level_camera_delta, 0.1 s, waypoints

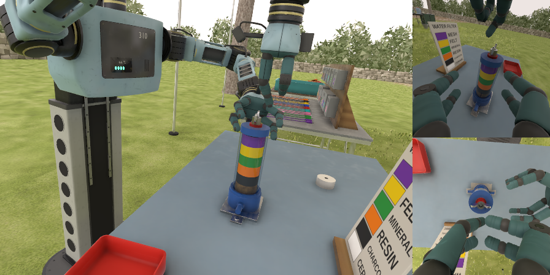R 133 73 481, 0 100 0, 28 0 96, 0, tips 1 1 132, 19 13 106, -19 13 106, -19 -13 106. L 138 151 569, -4 27 -96, -99 -15 0, 76, tips 19 46 131, 19 -46 131, -19 -46 131, -19 46 131. Base. Camera 320, 3 32 95, 100 -9 0

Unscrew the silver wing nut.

R500500500t500500499i500500500m500501501r500499501 L495503495481512492499t500500500i500500500m500500500r500500500 B499500500
